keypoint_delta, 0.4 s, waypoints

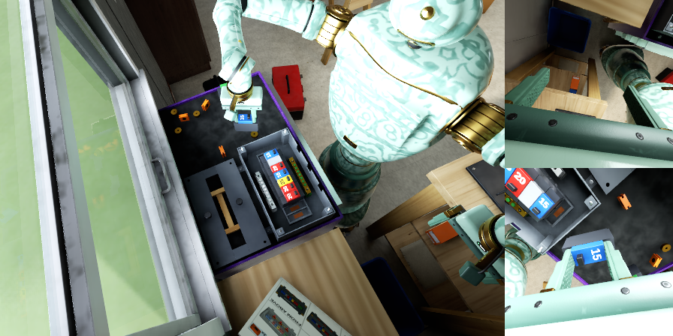R -77 717 484, 0 100 0, -100 0 7, 43. L 363 604 75, 2 100 1, -44 0 90, 110. Base. Camera 907, -7 91 40, 100 8 0

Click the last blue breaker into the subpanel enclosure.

R555505465487499523514500475 L500500500500500500500500500 B500500500
